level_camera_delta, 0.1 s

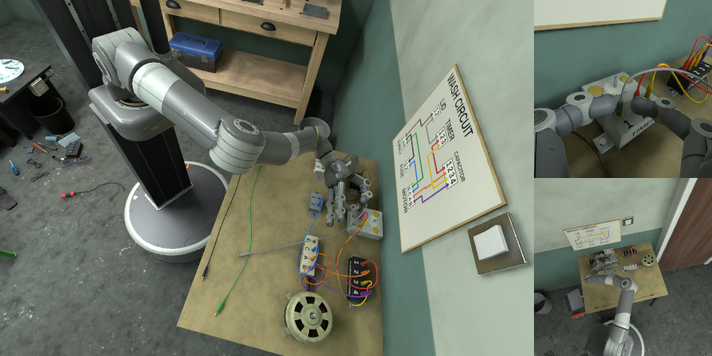R 391 692 358, 57 24 -78, -79 -7 -60, 16, tips 0 -21 157, 30 124 157, 0 19 160, -30 125 157. Base. Camera 760, 9 84 54, 99 -11 0

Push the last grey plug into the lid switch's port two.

R491486511503500502498t500501501i500500500m500500500r500500500 B500500500
